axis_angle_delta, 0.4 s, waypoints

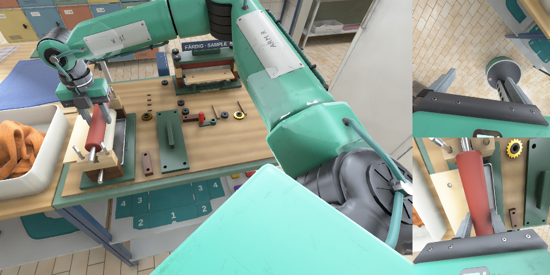R 646 -130 132, 0 0 -100, -51 -86 0, 39. L 442 455 300, 0 0 -100, 0 -100 0, 110. Base. Head -44 47. Camera 113 -54 534, 49 -47 -73, -69 -72 0

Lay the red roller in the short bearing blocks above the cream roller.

right position: 0.0 0.0 -0.8; gripper: 2.9
left position: -0.1 0.0 0.0; rotation: 0.58 -0.82 0.04 0.1
base: 0.0 0.0 0.0
